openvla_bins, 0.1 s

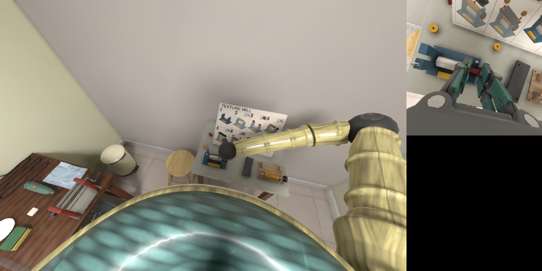R 136 127 856, 10 24 97, 97 20 -15, 24. Camera 863, 0 -62 -78

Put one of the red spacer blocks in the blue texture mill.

129 129 129 128 128 128 44
